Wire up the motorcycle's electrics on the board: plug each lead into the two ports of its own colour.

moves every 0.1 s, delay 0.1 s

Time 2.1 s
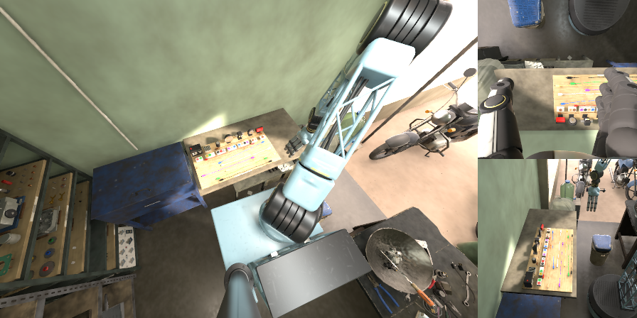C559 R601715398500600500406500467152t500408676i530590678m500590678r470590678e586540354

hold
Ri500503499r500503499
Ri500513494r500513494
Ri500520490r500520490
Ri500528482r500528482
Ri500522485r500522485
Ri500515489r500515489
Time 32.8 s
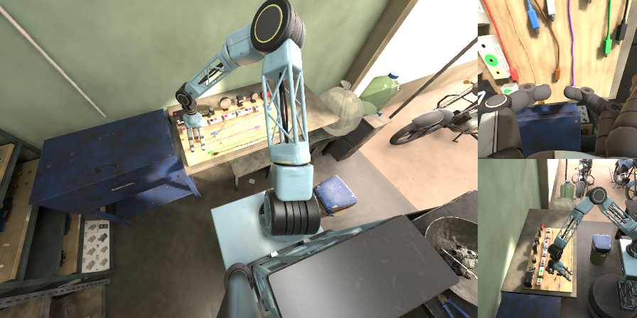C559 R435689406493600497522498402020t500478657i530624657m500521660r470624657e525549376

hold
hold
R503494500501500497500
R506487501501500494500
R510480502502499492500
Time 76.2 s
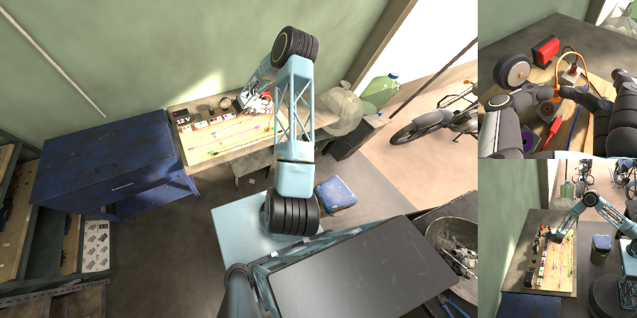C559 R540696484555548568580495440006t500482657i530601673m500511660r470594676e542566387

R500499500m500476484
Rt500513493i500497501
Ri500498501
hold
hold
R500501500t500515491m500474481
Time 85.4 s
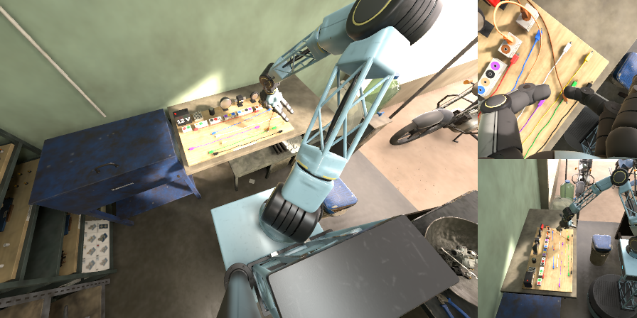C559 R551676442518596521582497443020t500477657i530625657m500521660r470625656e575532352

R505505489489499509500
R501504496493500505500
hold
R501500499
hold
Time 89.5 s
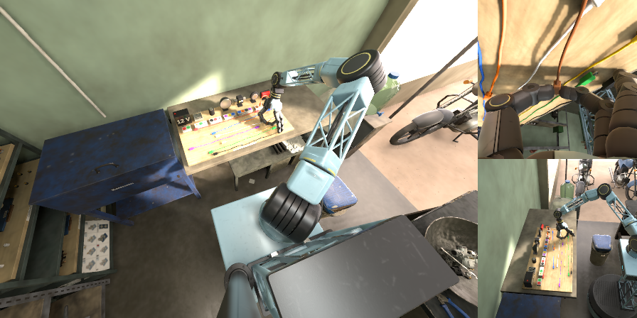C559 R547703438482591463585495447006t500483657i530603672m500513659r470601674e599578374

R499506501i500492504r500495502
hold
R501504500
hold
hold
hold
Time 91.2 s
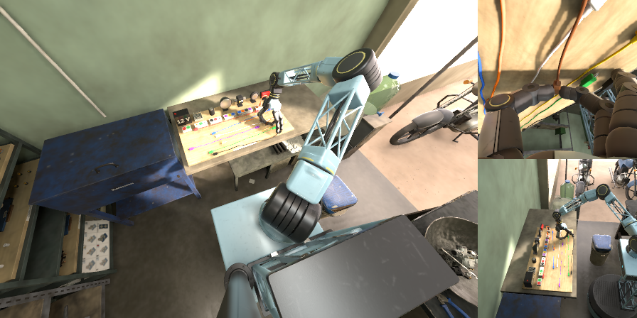C559 R547703439485591462583491446006t500483657i530600674m500512659r470594676e596578376

hold
hold
R500500500500500500500
hold
hold
hold
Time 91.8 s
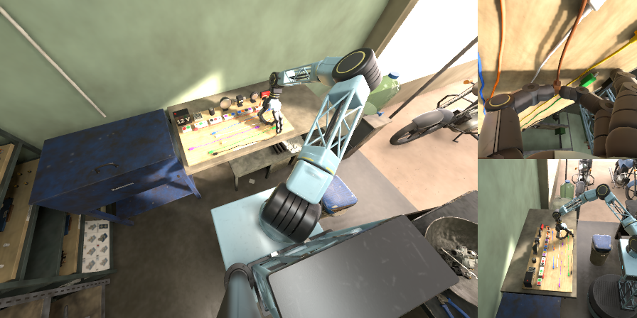C559 R547703439486591462583490446006t500483657i530598674m500512659r470594676e596578376

Rm500490495
Rt500503499i500498501m500495498
Rt500499500i500501500m500499500
Ri500501500m500501500
Ri500499500
Rt500499499i500499500m500501499
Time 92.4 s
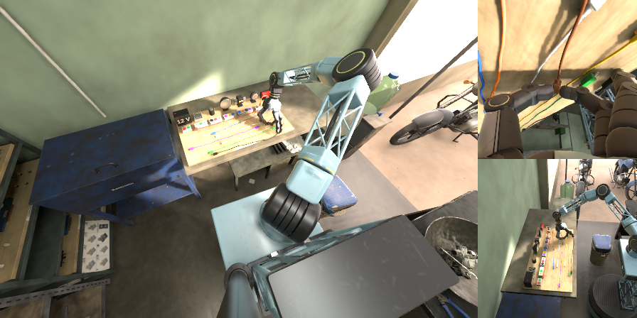C559 R547703439486591462583491446008t500482657i530600674m500513660r470594676e596578376

Rt500498500i500501499m500503500r500502499
Rt500494500i500504498m500507500r500506498
Rt500495501i500508496r500515492
Ri500516490r500517491
Ri500518488r500516490
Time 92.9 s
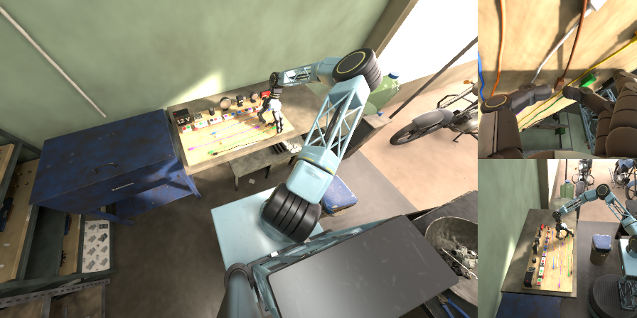C559 R547703439485591462583491446019t500477657i530607670m500520660r470607670e596578376

Ri500515489r500515490
Ri500510492r500512491
Ri500506495r500508493
Rr500504496
hold
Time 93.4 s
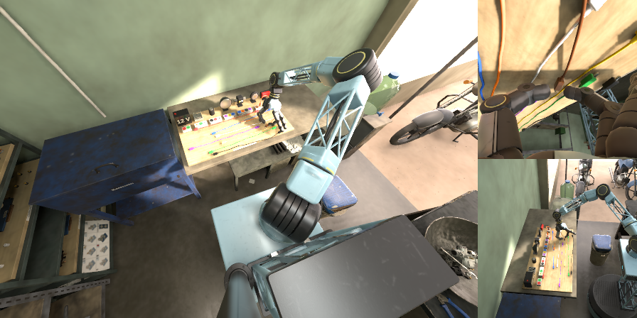C559 R547703439485591462583491446021t500476658i530623658m500520660r470622660e596578376

Rr500505496
hold
R500501500499502500500
R500504499499506500500r500501499
R501505499498510500500t500502500m500499500e509508498
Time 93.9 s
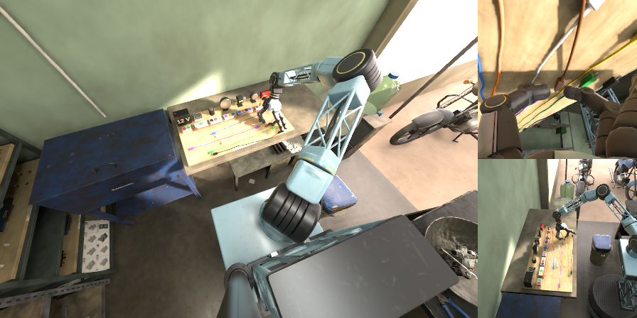C559 R547704439484591462582491444021t500476658i530624657m500520660r470625657e596578376

R503503499497514501500t500504499i500496503m500495498r500496503e517513495
R504503499497514501500t500502500i500500501m500498500r500499501e517513495
R504505499497510501500t500500501i500501499m500501501r500501499
R501506499498506501500
R500506500t500499500
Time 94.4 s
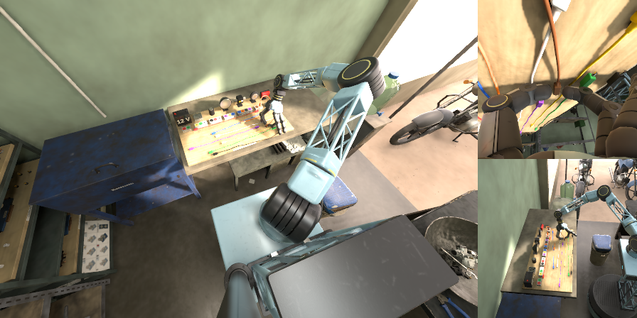C559 R548706439475589462568488428017t500479657i530624657m500519660r470624657e603584374

R501505500
R501505500t500498501
hold
Rt500497503
Rt500497503
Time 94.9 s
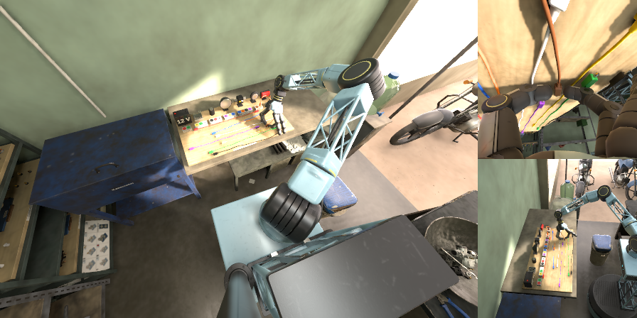C559 R548706439474589462568489427017t500480656i530624657m500520660r470625657e603584374

Rt500496504
hold
Rt500496504
Rt500501502m500496500
Rt500503502m500495500
Rt500503501m500495500
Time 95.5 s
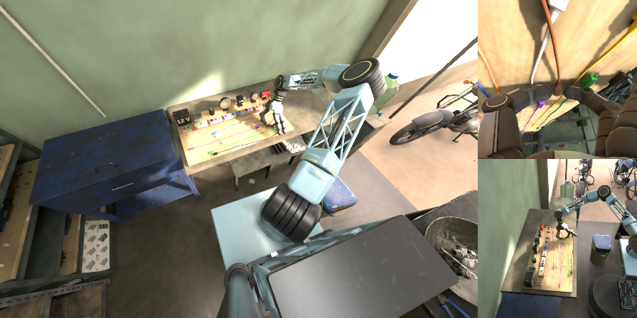C559 R548706439474589462568489427017t500479657i530624657m500519660r470625657e604584374

Rt500503501m500495500
Rt500503501m500499500
R502505498m500501500
Rt500499500m500499499
Rt500505497i500497503m500487493r500496503
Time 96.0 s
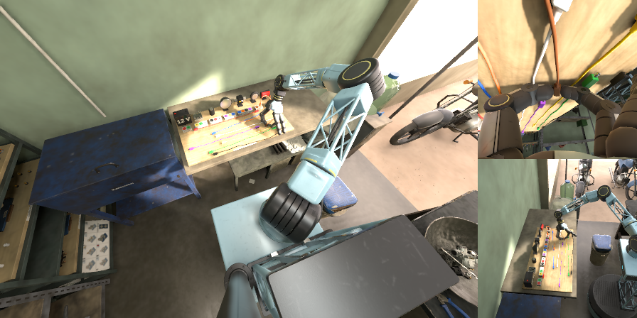C559 R548706439474589463568489427011t500482657i530624657m500516660r470625657e603584374

Rt500512493i500494505m500477486r500493506
Rt500517491i500493506m500472481r500493506
R502502498t500517491i500492506r500492506
R502497499i500492506m500474482r500492506
R501491499t500518491i500492506r500492506e503497497
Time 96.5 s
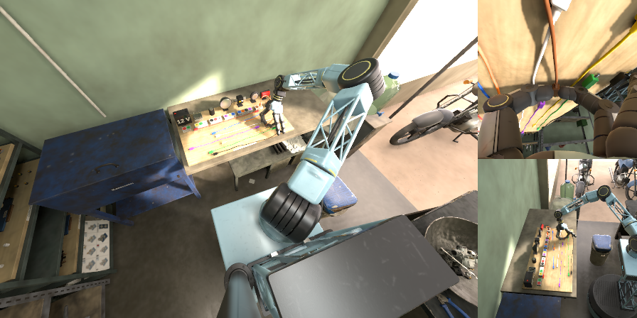C559 R548706439475589462568489427006t500482656i530621660m500511659r470617663e603584374

R500484499t500517491i500492506m500474482r500492505e509499493
R500483499t500513493i500492505m500478486r500492505e509500493
R500486500t500509495i500492505m500483490r500492505e505498495
R500491501t500510495i500492505m500482489r500492505
Rt500512494i500492505m500479487r500492504
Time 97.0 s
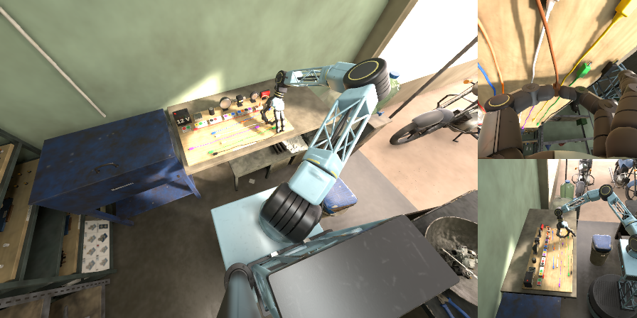C559 R548699438475589462568488427005t500483656i530608669m500512660r470605671e606583371

R500500500t500514492i500492505m500477484r500494503
Rt500514493i500491504m500477485r500495502
Rt500510495i500492504m500482489r500494503
R499498500502500499500t500507497m500486492
R499494501504499497500i500496501r500496501
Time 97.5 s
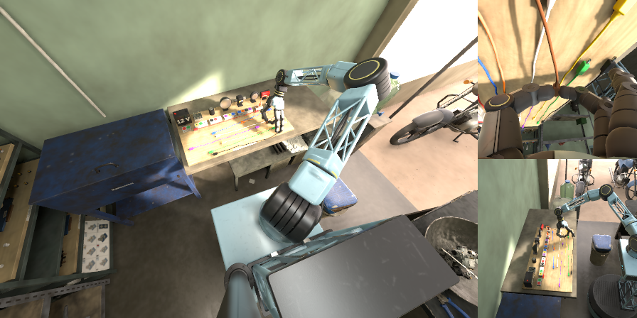C559 R548698438475589462568488427005t500483657i530596676m500512660r470596676e606582371

R498488503509498495500i500499500r500499500
R496482507514498491500
R493476512518497488500t500509495i500502499m500485491r500502499
R490473519522496485500t500511494m500482489r500502499
R488476525524495484500t500513493m500479487
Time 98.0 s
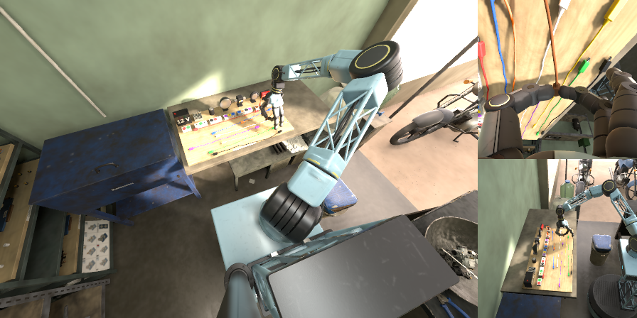C559 R547691442488597480569494428006t500483657i530593677m500512660r470593677e601567367

R487479530524495483500t500514492m500477484
R486484534523496483500t500516491m500474482
R486489534522496483500t500517489m500472479
R487493533521496483500
R487498531520496484500
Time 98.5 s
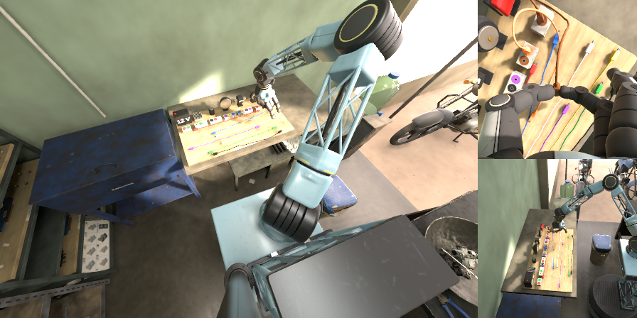C559 R541681460519596522575501434005t500483657i530594676m500512660r470594676e576546365

R488503530519497484500
R490509527519497483500e454510520
R491513524519497482500e459519524
R492517520519498483500
R493520515518498484500
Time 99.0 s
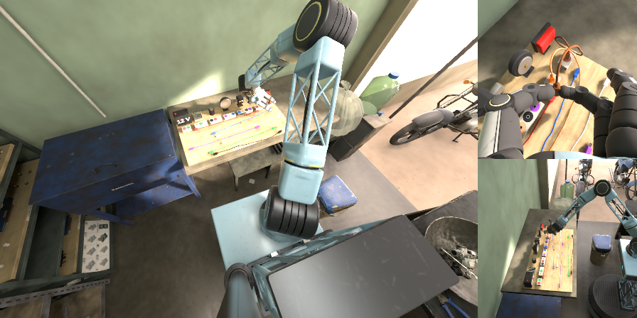C559 R536683476542573554579499439005t500484657i530594676m500512660r470594676e551547374

R495520510516499486500
R498515506512500490500
R500509503507500494500
R500504500t500516490m500473480
R501502499501500499500t500513493i500497501m500477485r500497501
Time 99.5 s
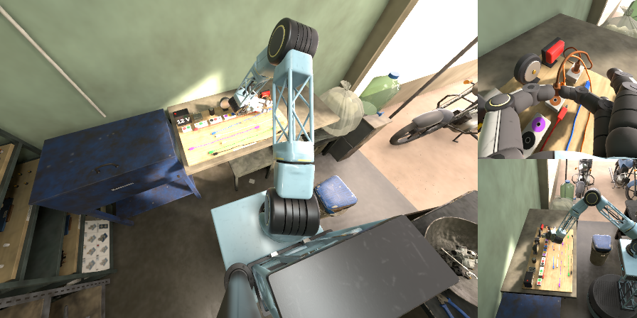C559 R534691481553549569580496441005t500484657i530594676m500512660r470594676e538561384

Rt500509495i500494503m500482489r500494503
Rt500507496i500496502m500486492r500496502
R500501500i500500501r500500501
R500503500i500503499r500503499
R500504500
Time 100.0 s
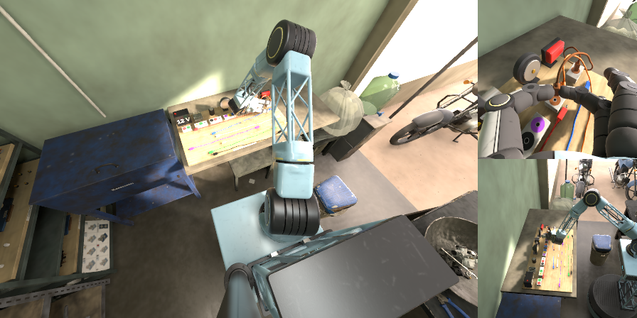C559 R534692481554548570580496441005t500483657i530590678m500512660r470590678e538562385

R500504499
R499504499
R499505499i500502499r500501499
R499505500
R500505500
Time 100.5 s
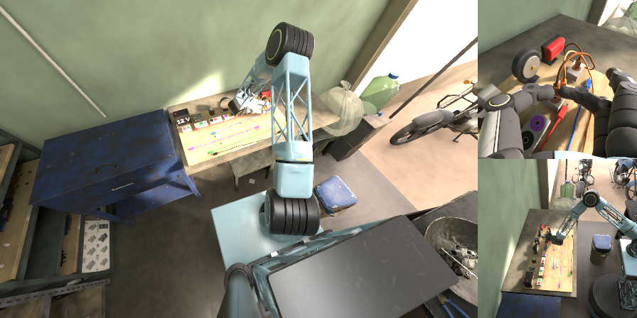C559 R533694481554548570580496441005t500483657i530593677m500512660r470593677e537563386

R500504500
R500503500
R500502500
R500502500
R501502500t500509496m500485491r500501500
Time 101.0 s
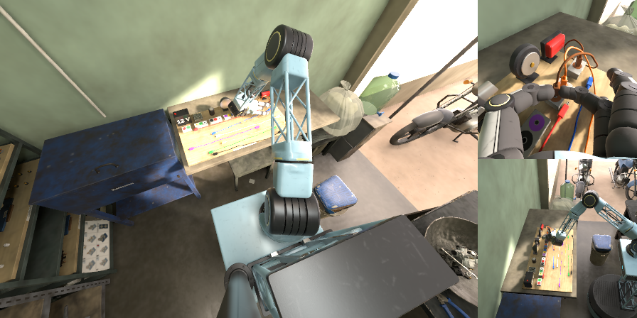C559 R533696481554548570580496441006t500483657i530594676m500512660r470594676e537565387

R501503500t500508496m500486492
R500504500m500485491
R500500500t500511494m500482488
Rm500480488
hold
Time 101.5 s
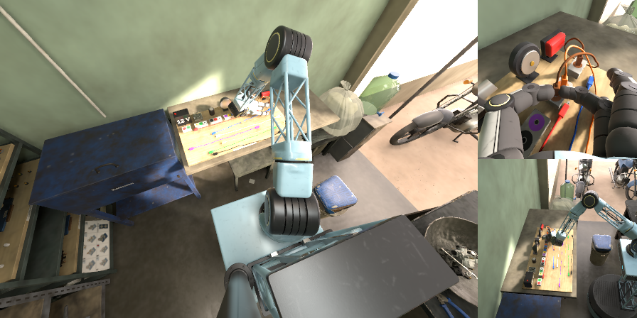C559 R533697481554548570580496441005t500483657i530594676m500512660r470595676e537566387

hold
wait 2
Rt500510495i500498501m500483490r500498501
R501501500t500508496m500486492
R501504500i500499500r500499500
R500506500i500501500m500485491
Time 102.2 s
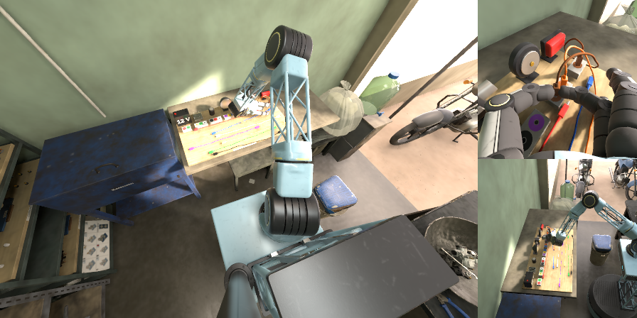C559 R534697481554548570580496441005t500483657i530593677m500512660r470593677e537566387

R500507500t500511494m500482488r500501499
R501508500t500512493i500501499m500479486
R501509500t500514492m500477484
R501510500t500516491m500474482
R501510500t500518490m500471480
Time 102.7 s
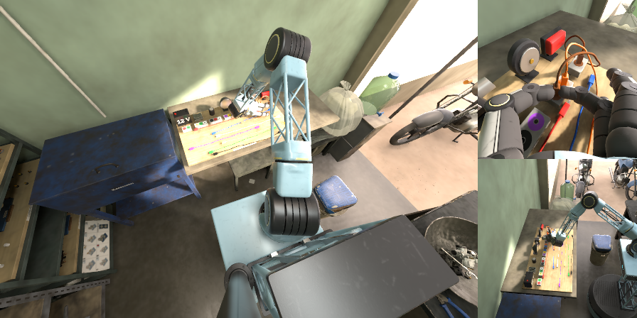C559 R533699481554547570581496441005t500483656i530594676m500512660r470594676e537567388

R501511500
R501513500
R501515500
R501516500
R500501501500500500500
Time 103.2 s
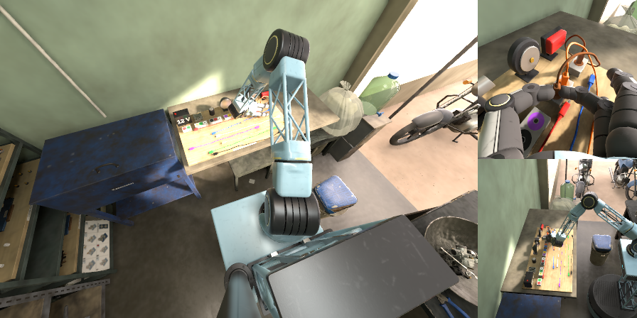C559 R533699482554547570581495441005t500483656i530594676m500512660r470594676e536568389

R501501501500500501500
hold
hold
hold
hold
R502501501
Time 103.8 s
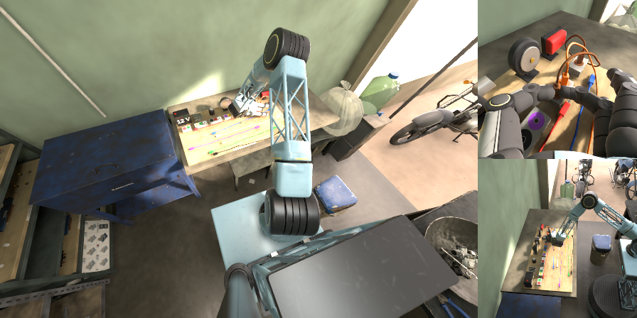C559 R533699481554547570581496441005t500484657i530594676m500512660r470594676e536567388

Ri500501500m500470479r500501500
R502500501t500513493i500508496m500478485r500508496
Rt500503498i500520489m500493495r500520489
Rt500496501i500523486m500505499r500521487
Rt500495501i500521487m500507500r500516490
R501501500i500514489m500507500r500513491
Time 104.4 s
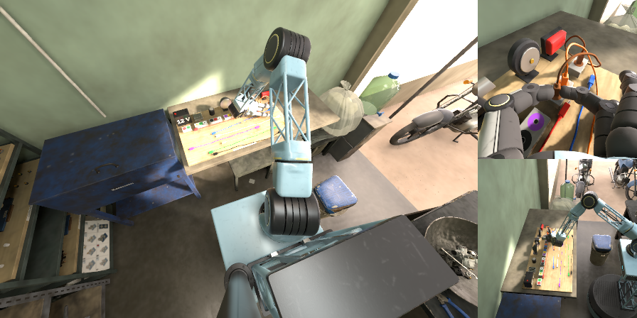C559 R533698481554547570581496441009t500482657i530614665m500514660r470613666e537567388

Rt500496501r500509493
Rt500498501m500501500r500506495
Rt500500501r500503497
R499497499t500501500
R498494498t500499500m500501500
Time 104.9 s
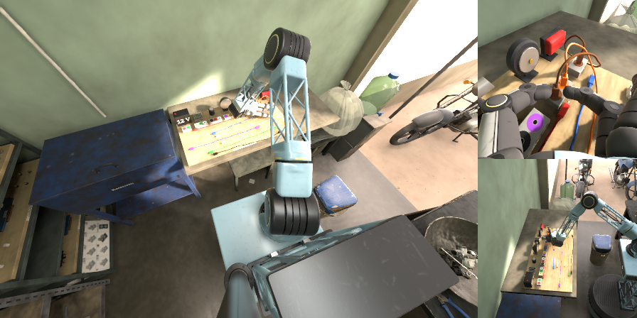C559 R534699481554547570581496441018t500478658i530624657m500519660r470624657e537567388

R497488495t500499500
R494484492t500498500m500502500
R487481487498501502500
R480483481496501505500
R471486474495502508500
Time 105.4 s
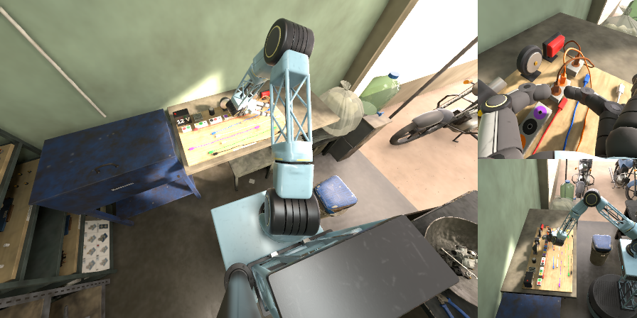C559 R529691476553550569580497441020t500477658i530624657m500521660r470624657e536561384

R463490468493504511500
R457494464491505514500e502480487
R455497462490505515500
R456498462490505514500
R454499461490504513500
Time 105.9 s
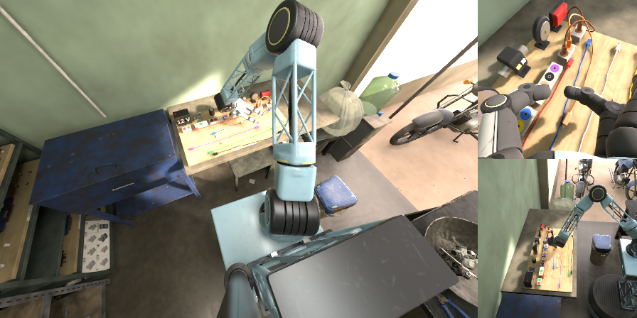C559 R507688458544570557575506435021t500477658i530624657m500521660r470624657e535549377

R453499462490504513500
R454500462490505512500e499496496
R454501461491505511500e499499499
R454501461491505511500
R454500461490505511500
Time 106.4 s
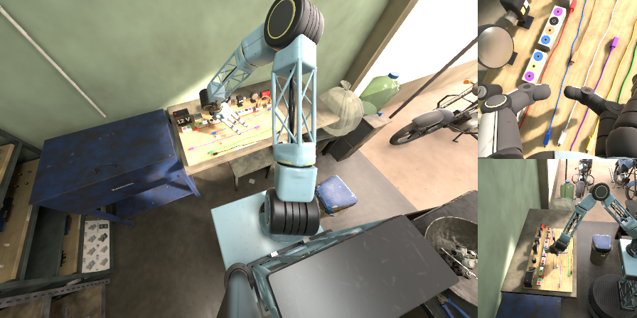C559 R482688436531586541567511427021t500477658i530624657m500521660r470624657e534545374

R454501462490505511500
R454502462490506511500
R454502461489506510500
R454502461489506511500
R454502462488506511500e500514510
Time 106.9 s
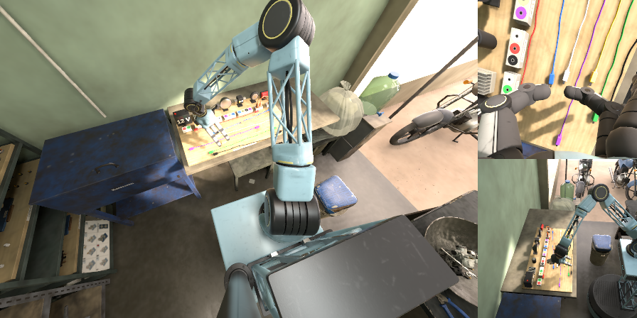C559 R457689415517596523557509418021t500477658i530624657m500521660r470624657e530546374

R455501462487507511500e502518513
R456502463486508512500
R459502466488507511500
R466502471490505509500
R475502480493503506500
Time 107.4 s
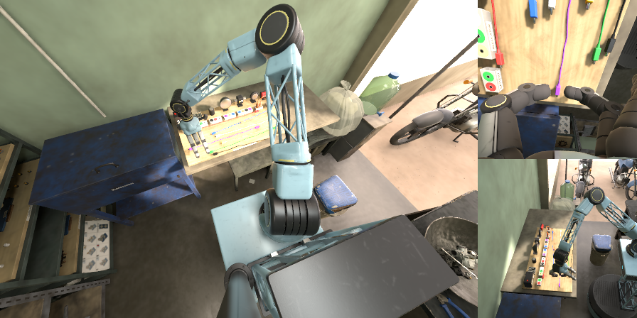C559 R433689395499600501544501410021t500477658i530624657m500521660r470624657e528554380

R485501488496501503500
R493500494
R498501498499500501500
hold
hold
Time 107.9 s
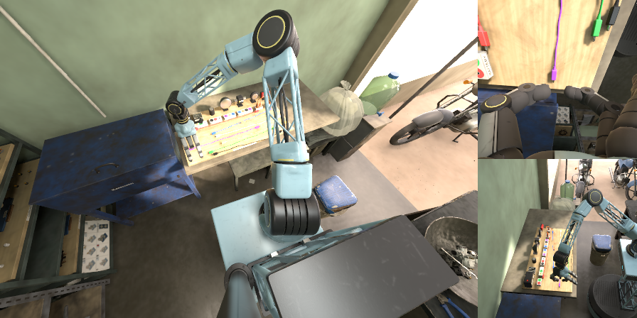C559 R427690390495600496543498410021t500477658i530624657m500521660r470624657e527557382

R500501500498501503500
R500504501497501507500
R501511502495501512500
R499517502492502517500
R499523502491503519500
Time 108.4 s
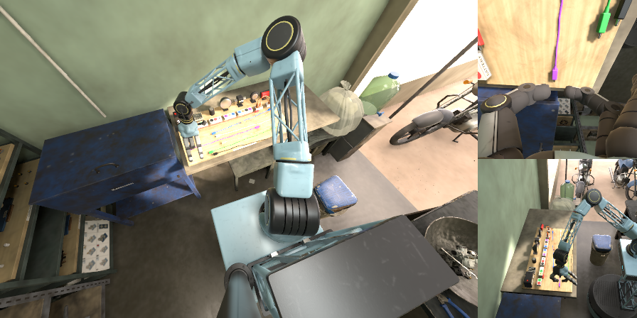C559 R427693391482598490541498409021t500477658i530624657m500521660r470624657e534561385

R500526503492502518500
R500525501495501513500
R500522500497501508500
R500516499
R500511500
